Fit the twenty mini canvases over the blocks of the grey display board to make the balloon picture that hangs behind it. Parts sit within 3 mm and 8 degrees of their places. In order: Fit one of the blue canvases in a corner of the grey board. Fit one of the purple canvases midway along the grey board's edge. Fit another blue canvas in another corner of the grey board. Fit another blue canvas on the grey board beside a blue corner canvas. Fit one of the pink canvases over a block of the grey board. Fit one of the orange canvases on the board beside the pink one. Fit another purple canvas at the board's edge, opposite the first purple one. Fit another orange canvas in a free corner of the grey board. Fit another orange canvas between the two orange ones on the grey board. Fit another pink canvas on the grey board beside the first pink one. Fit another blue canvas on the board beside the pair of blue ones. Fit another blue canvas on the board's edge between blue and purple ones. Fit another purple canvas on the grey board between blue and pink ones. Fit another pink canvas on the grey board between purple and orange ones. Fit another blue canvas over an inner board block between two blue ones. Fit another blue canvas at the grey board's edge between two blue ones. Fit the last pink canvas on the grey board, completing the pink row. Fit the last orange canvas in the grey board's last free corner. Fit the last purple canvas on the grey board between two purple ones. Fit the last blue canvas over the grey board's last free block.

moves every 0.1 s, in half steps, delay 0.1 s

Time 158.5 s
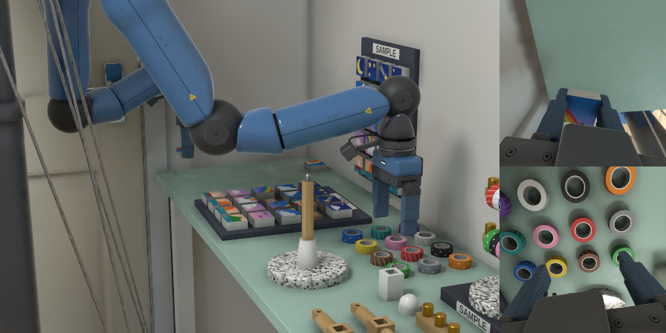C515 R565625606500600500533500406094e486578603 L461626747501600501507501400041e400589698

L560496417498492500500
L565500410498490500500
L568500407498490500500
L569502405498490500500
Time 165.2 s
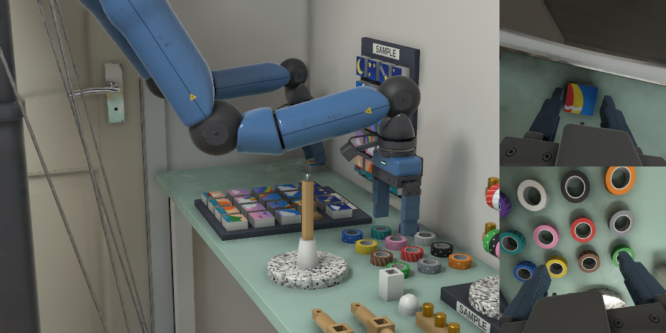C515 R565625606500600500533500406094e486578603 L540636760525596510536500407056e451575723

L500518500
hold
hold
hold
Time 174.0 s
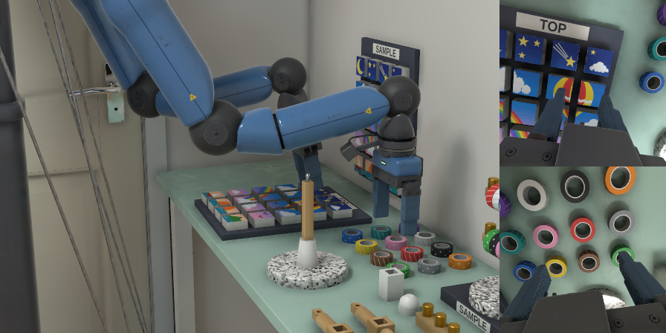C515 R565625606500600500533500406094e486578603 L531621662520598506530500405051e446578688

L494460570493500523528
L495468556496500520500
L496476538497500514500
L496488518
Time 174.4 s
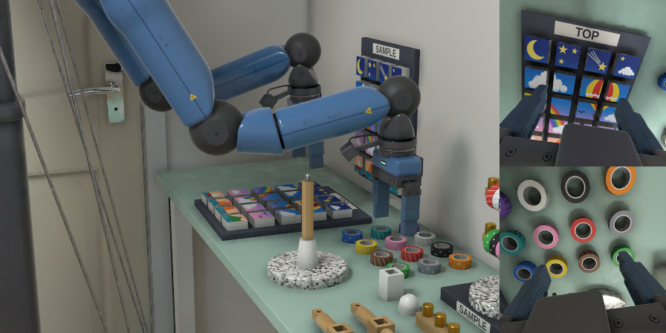C515 R565625607500600500533500406094e486578603 L529612677503600500530500405094e453576693

L499496504
L500498500
hold
hold
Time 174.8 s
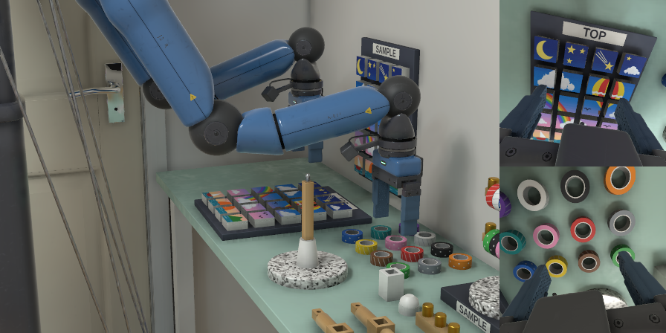C515 R565625606500600500533500406094e486578603 L529611679500600500530500405094e454575694

hold
hold
hold
hold
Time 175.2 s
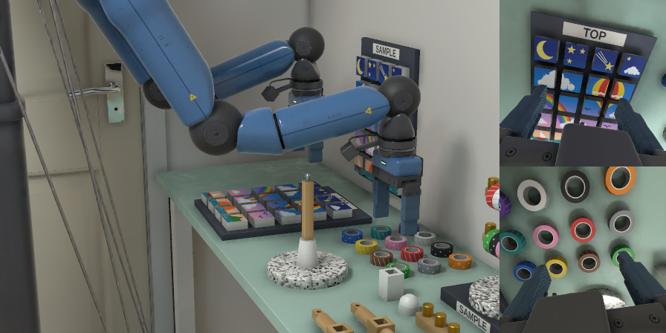C515 R565625606500600500533500406094e486578603 L529611679500600500530500405094e454575694

hold
hold
hold
hold
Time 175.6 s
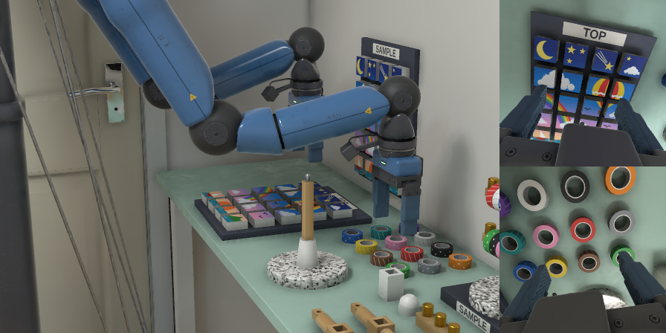C515 R565625606500600500533500406094e486578603 L529611679500600500530500405094e454575694

done
